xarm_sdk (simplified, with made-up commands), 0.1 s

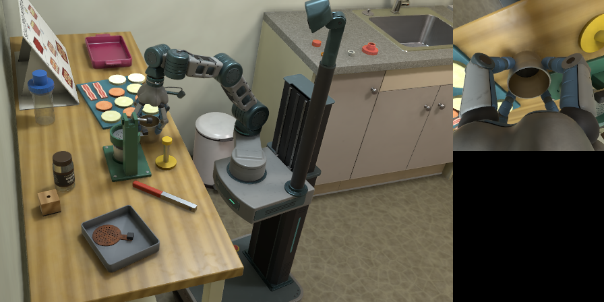R 401 -166 1122, 13 4 -99, 94 30 13, 74, tips 0 -47 157, 46 0 157, 0 47 157, -46 0 157. Base. Camera 1007 1230 2173, -45 -66 -60, -86 49 11
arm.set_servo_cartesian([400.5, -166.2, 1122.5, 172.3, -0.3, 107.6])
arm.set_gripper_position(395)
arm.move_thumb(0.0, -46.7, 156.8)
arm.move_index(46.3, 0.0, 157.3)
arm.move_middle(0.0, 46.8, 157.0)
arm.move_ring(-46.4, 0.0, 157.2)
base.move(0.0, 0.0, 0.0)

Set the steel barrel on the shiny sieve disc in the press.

arm.set_servo_cartesian([400.5, -166.2, 1131.4, 172.3, -0.3, 107.6])
arm.set_gripper_position(314)
arm.move_thumb(0.0, -21.6, 149.1)
arm.move_index(8.1, 0.0, 142.5)
arm.move_middle(0.0, 8.6, 142.2)
arm.move_ring(-8.3, 0.0, 142.3)
base.move(-0.1, 0.0, 0.0)
